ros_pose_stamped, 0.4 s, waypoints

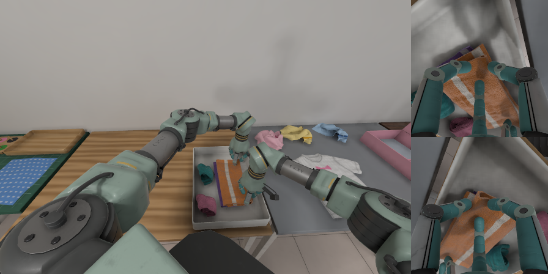R 475 121 841, -2 1 -100, -68 73 2, 30, tips 0 -23 146, 20 12 146, -20 11 147. L 625 255 841, -1 1 -100, 68 -74 -1, 31, tips 0 24 147, 20 -12 146, -20 -12 146. Base. Head 37 39. Camera 96 54 1440, 61 47 -63, 61 -80 0
right_pose: {position: {x: 0.4747, y: 0.1211, z: 0.8410}, orientation: {x: 0.368, y: -0.930, z: -0.010, w: 0.007}}
right_gripper: {position: 0.0301}
right_thumb: {thumb_x: 0.0000, thumb_y: -0.0228, thumb_z: 0.1465}
right_index: {index_x: 0.0197, index_y: 0.0117, index_z: 0.1462}
right_middle: {middle_x: -0.0205, middle_y: 0.0113, middle_z: 0.1469}
left_pose: {position: {x: 0.6247, y: 0.2550, z: 0.8410}, orientation: {x: -0.932, y: -0.363, z: 0.001, w: 0.006}}
left_gripper: {position: 0.0307}
left_thumb: {thumb_x: 0.0000, thumb_y: 0.0236, thumb_z: 0.1467}
left_index: {index_x: 0.0202, index_y: -0.0116, index_z: 0.1464}
left_middle: {middle_x: -0.0201, middle_y: -0.0116, middle_z: 0.1463}
base: {forward: 0.0000, left: 0.0000, turn_left: 0.000}
head: {pan: 0.650, tilt: 0.682}

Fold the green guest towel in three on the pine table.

right_pose: {position: {x: 0.4717, y: 0.1243, z: 0.8709}, orientation: {x: 0.368, y: -0.930, z: -0.009, w: 0.008}}
right_gripper: {position: 0.0296}
right_thumb: {thumb_x: 0.0000, thumb_y: -0.0229, thumb_z: 0.1468}
right_index: {index_x: 0.0197, index_y: 0.0117, index_z: 0.1472}
right_middle: {middle_x: -0.0196, middle_y: 0.0116, middle_z: 0.1469}
left_pose: {position: {x: 0.6218, y: 0.2581, z: 0.8711}, orientation: {x: -0.932, y: -0.363, z: 0.002, w: 0.006}}
left_gripper: {position: 0.0305}
left_thumb: {thumb_x: 0.0000, thumb_y: 0.0234, thumb_z: 0.1467}
left_index: {index_x: 0.0200, index_y: -0.0114, index_z: 0.1464}
left_middle: {middle_x: -0.0201, middle_y: -0.0115, middle_z: 0.1460}
base: {forward: -0.0001, left: 0.0000, turn_left: 0.000}
head: {pan: 0.649, tilt: 0.682}
